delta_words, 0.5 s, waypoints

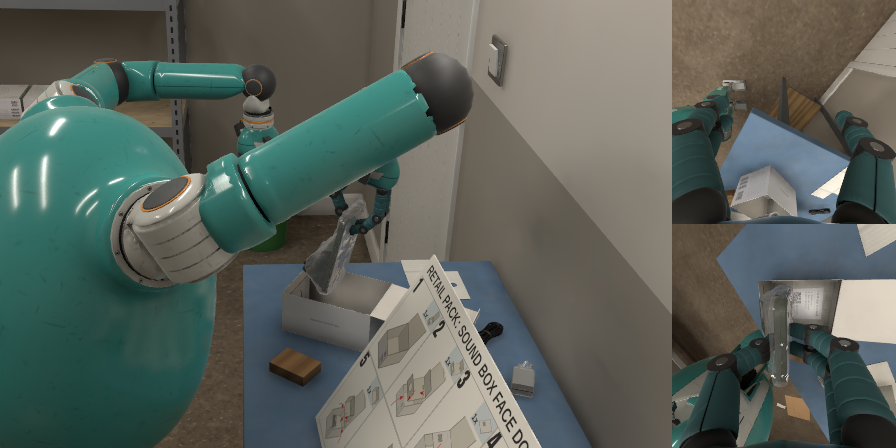R 50 618 1221, -27 95 13, 89 30 -34, 5, tips 0 -12 144, 12 11 146, -12 10 146. L -131 713 1527, 0 100 0, 82 0 57, 118, tips 0 68 146, 12 -67 147, -12 -67 147. Base. Camera 834, 2 46 89, 100 -4 0

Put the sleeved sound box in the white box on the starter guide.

R right 5 down 60 near 1 tipaway 6 tipleft 13 close 5t500519490i500484493m500485493 L right 0 open 1t500500500i500500500m500500500
